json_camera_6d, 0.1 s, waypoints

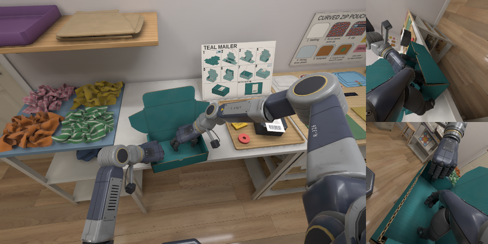R 7 112 768, -4 56 83, -98 13 -14, 59, tips 14 9 124, 24 84 125, 6 83 125, -10 41 65, -21 40 59. L -123 148 711, -17 25 95, -96 17 -21, 18, tips 15 -24 124, 24 -58 126, 6 -56 126, -10 -41 67, -21 -39 60. Base. Head -7 49. Camera 1488, 0 -66 -75
{"right": {"position": [0.007, 0.112, 0.768], "rotation": [0.181, 0.821, -0.541, -0.983, 0.126, -0.136], "gripper": 0.059, "thumb": [0.014, 0.009, 0.124], "index": [0.024, 0.084, 0.125], "middle": [0.006, 0.083, 0.125], "ring": [-0.010, 0.041, 0.065], "little": [-0.021, 0.040, 0.059]}, "left": {"position": [-0.123, 0.148, 0.711], "rotation": [0.217, 0.953, -0.212, -0.962, 0.171, -0.213], "gripper": 0.018, "thumb": [0.015, -0.024, 0.124], "index": [0.024, -0.058, 0.126], "middle": [0.006, -0.056, 0.126], "ring": [-0.010, -0.041, 0.067], "little": [-0.021, -0.039, 0.060]}, "base": [0.000, 0.000, 0.000], "head": [-0.120, 0.849]}

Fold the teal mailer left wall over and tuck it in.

{"right": {"position": [0.008, 0.123, 0.779], "rotation": [0.189, 0.821, -0.538, -0.981, 0.131, -0.146], "gripper": 0.058, "thumb": [0.015, 0.011, 0.125], "index": [0.023, 0.082, 0.125], "middle": [0.006, 0.083, 0.125], "ring": [-0.010, 0.041, 0.065], "little": [-0.021, 0.040, 0.059]}, "left": {"position": [-0.129, 0.148, 0.713], "rotation": [0.221, 0.952, -0.212, -0.964, 0.181, -0.195], "gripper": 0.006, "thumb": [0.016, -0.034, 0.122], "index": [0.022, -0.048, 0.124], "middle": [0.006, -0.052, 0.123], "ring": [-0.010, -0.040, 0.066], "little": [-0.021, -0.039, 0.059]}, "base": [0.000, 0.000, 0.001], "head": [-0.117, 0.848]}
